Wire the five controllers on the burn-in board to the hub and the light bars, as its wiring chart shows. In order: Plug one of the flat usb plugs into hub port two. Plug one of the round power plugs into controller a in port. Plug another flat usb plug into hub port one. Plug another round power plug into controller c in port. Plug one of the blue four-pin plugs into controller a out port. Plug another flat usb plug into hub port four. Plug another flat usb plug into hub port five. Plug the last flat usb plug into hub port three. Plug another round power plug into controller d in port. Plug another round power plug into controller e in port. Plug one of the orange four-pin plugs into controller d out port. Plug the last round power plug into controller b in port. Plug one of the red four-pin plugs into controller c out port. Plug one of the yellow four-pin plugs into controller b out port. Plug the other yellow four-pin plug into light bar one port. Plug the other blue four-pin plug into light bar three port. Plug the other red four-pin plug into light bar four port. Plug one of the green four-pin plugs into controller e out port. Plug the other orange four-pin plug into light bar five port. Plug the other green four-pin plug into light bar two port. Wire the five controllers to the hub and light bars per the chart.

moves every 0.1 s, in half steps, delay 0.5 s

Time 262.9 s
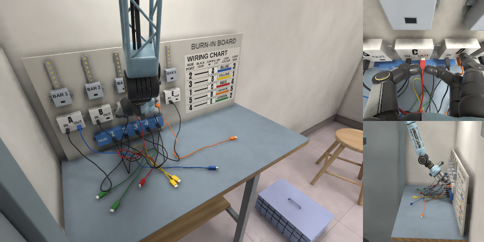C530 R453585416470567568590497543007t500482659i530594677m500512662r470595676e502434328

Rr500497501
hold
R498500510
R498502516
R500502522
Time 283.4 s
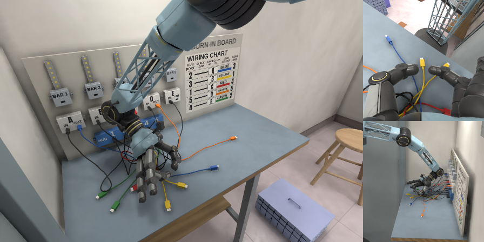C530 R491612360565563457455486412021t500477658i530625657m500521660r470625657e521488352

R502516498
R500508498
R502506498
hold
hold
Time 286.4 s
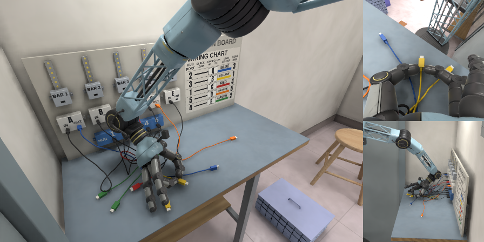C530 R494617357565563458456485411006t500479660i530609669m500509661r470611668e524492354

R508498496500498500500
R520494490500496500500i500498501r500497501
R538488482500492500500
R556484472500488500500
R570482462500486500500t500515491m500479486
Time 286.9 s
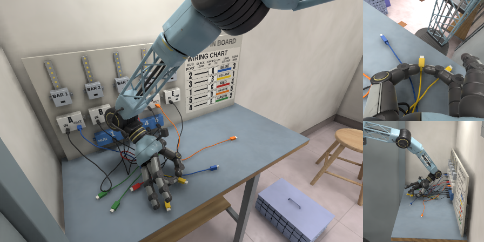C530 R494616357565563457456485411006t500480660i530597675m500509662r470599675e524491354

R578478460500484500500t500517489m500475483
R576474460500480500500t500519488i500501500m500472480
R566470464500478500500t500521486m500470477
R542462472500470500500t500523484m500467473
R512450482498462498500t500525482m500465470
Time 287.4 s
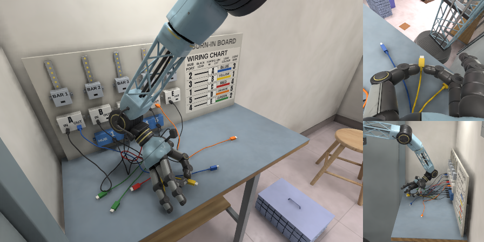C530 R503614352568563462463486408006t500480660i530594676m500509662r470595676e527483358

R484440492498452498500
R466432500500446498500
R456428504502442500500t500526481m500465471
R454426504500442500500
R454426506500442498500
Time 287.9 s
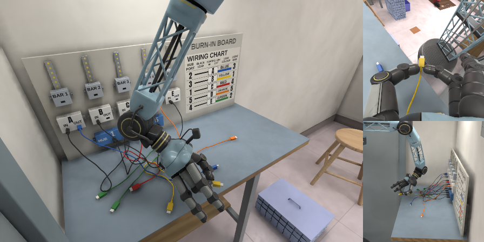C530 R520606344574564479484486402006t500480660i530595676m500509662r470595676e529465361

R454426506502442498500
R450432510502442500500
R446442518502444500500
R442456532502448500500
R436472548502452500500
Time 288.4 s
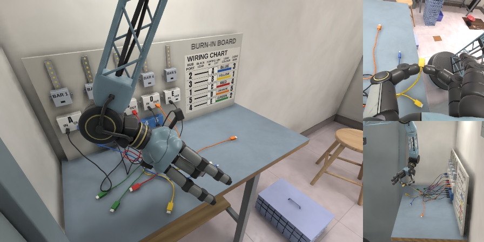C530 R510587345575564517534485407006t500479661i530595676m500508661r470595676e517446349

R430486560502454502500
R426494568500456504500t500527479i500499500m500468474
R424498572500456504500t500527480m500475483
R422500574502456504500
R424500572502456504500t500526481
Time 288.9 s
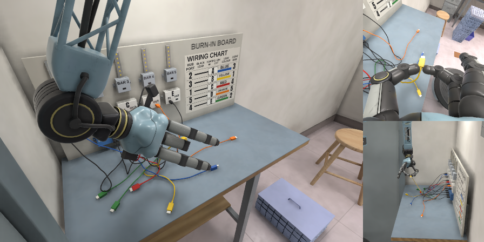C530 R497573350559563550572486432005t500479661i530595676m500508661r470595676e511429337

R452500546500472502500t500526481m500477482
Rt500525482i500501500m500477483
Rt500525481m500477482
R500500500500500500500t500524483i500499501m500478484r500498501
Rt500520485i500492503m500483487r500492503
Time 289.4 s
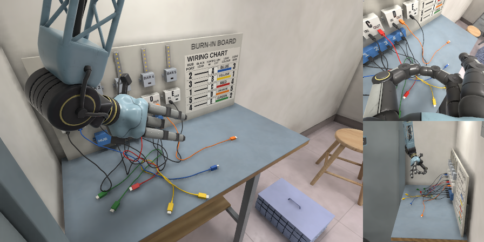C530 R474571371531564571595488470000t500482661i530594676m500500655r470595676e510426334

Rt500517488i500491504m500487492r500491504
Rt500514489i500491503m500491494r500491503
R502500498500502500500t500512491i500494502m500494496r500494502
R508508494500510500500t500507494i500508496m500501500r500509496
R514518488500522500500t500498496i500526487m500513504r500525488
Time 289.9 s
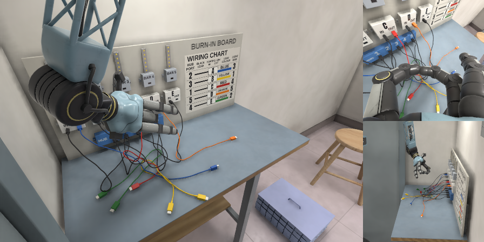C530 R470571374525564573597487478000t500482661i530594677m500500655r470594677e510426334

R522530480500538500500t500493498i500530484m500521506r500530484
R528538476500548500500t500491499m500519505r500521488
R534544472500556498500t500493501i500515489r500516489
R538548472500560498500t500497500i500510492m500504501r500511492
R538550470500562498500i500508494r500509493
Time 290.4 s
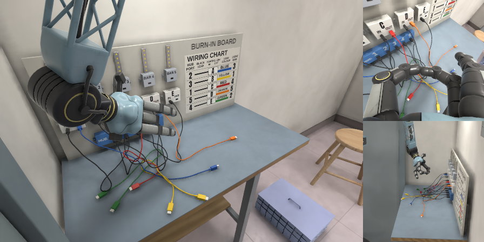C530 R471572374529564571595487473000t500483660i530589678m500502654r470589678e510427335

R538548472498562498500t500501500
R540548472498560500500i500503498m500499500
R542548474498560500500
R542548472498562498500
R542550474498562500500m500499500
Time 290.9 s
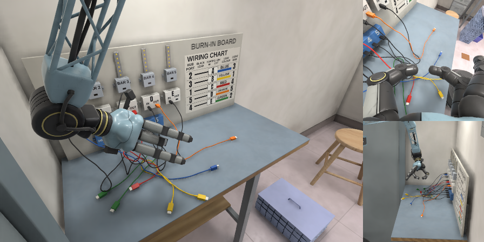C530 R480583366559564550572487432023t500475657i530620660m500522660r470621660e507443337

R542550474498562500500
R544548474498562500500
R544546474498560500500
R540542476498556500500
R534534482498544500500
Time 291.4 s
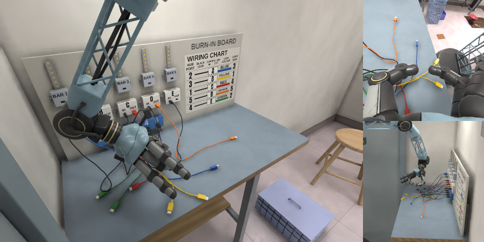C530 R491596357577563510524486404022t500476657i530624657m500521660r470624657e511461345

R526526486500532502500
R514516492500520502500
hold
R502502500498504500500
R502500500
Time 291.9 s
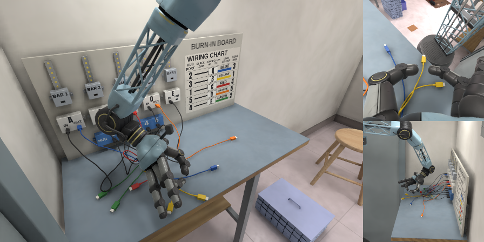C530 R501607350573563472475486404021t500476658i530624657m500521660r470624657e523475356

R502500500500500500500
hold
R502502500
R506508498
R514514496500502500500
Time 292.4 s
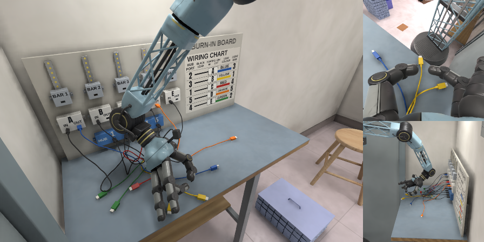C530 R504611347567563460459485410021t500476658i530624657m500521660r470624657e529478360

R520522492500504500500
R524528490500504500500
R522528490500504500500
R516526492
R510520494
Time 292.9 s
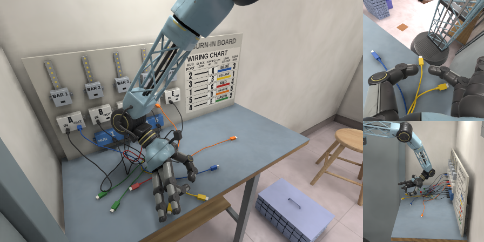C530 R505612347567563460459485410021t500476658i530624657m500521660r470624657e529478360

R506516496
R504512498
R504510500
R502506500
hold
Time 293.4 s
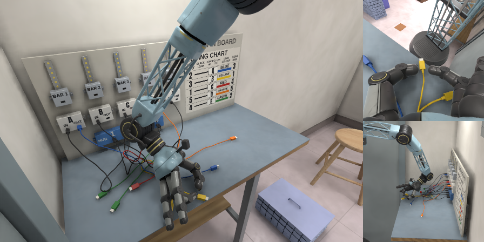C530 R510619345566563458457485411021t500476658i530624657m500521660r470624657e532482362

Rt500500501
hold
hold
Rt500502500m500498500
Rt500505500m500495500
hold
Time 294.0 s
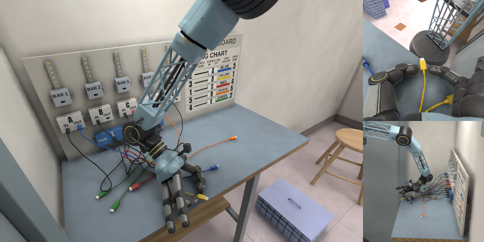C530 R511622345565563458457486411021t500477657i530624657m500521660r470624657e532484361

R500502498m500495500
Rt500503500m500495500
Rt500503500m500495500
Rt500504500m500499500
R500502498t500502498i500499501m500496497r500499501
R500502498i500497503r500498502
R498498498t500502498i500495504m500494497r500497502
